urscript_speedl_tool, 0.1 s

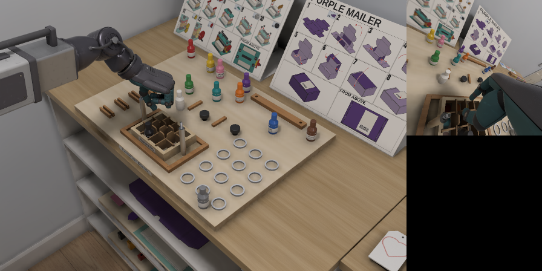R -129 755 960, 2 100 -3, 99 -1 14, 3, tips 21 29 122, 21 65 123, 5 29 74, -9 31 82, -18 33 72. Base. Camera 868, -2 67 75, 100 3 0

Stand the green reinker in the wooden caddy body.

speedl(in_tool([0.168, 0.137, 0.011, 0.03, 0.01, -0.08]), a=5)
rq_move(248)
set_thumb([0.000, 0.000, 0.000])
set_index([0.000, 0.000, 0.000])
set_middle([0.000, 0.000, 0.000])
set_ring([0.000, 0.000, 0.000])
set_little([0.000, 0.000, 0.000])
set_base([0.000, 0.000, 0.00])
